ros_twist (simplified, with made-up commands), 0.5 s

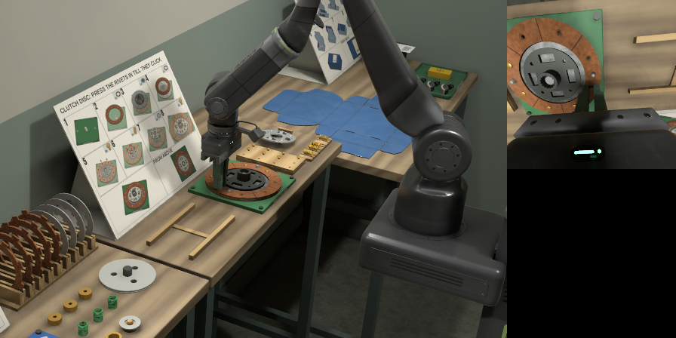R 526 76 35, 0 0 -100, 1 100 0, 8. Base. Camera -200 1625 939, 34 -82 -45, -91 -42 7

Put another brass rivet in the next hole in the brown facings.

twist: {linear: {x: 0.000, y: 0.000, z: -0.005}, angular: {x: 0.01, y: -0.01, z: 0.00}}
gripper: {position: 0.024}
cmd_vel: {linear: {x: 0.000, y: 0.000}, angular: {z: 0.000}}
